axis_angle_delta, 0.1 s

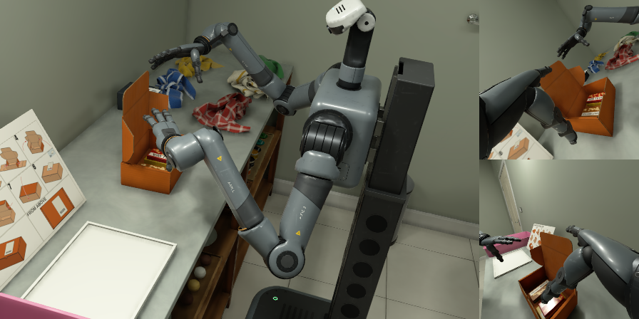R 577 -118 1086, -21 73 -65, 81 51 31, 96, tips 17 -13 122, 33 142 97, 6 152 101, -21 136 105. L 491 212 1005, 38 -44 -81, -53 62 -58, 96, tips 17 13 122, 33 -143 96, 6 -153 101, -21 -136 105. Base. Camera 6 1368 1723, 20 -84 -51, -95 -29 11

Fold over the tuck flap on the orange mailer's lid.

right position: 1.5 1.2 2.6; rotation: 0.44 0.88 -0.19 13.4; thumb: 0.0 0.0 0.0; index: 0.0 0.0 0.0; middle: 0.0 0.0 0.0; ring: 0.0 0.0 0.0
left position: 0.0 0.0 0.0; rotation: -0.13 0.84 -0.52 0.1; thumb: 0.0 0.0 0.1; index: 0.0 0.0 0.0; middle: 0.0 0.1 0.0; ring: 0.1 0.0 0.0
base: 0.0 0.0 0.0
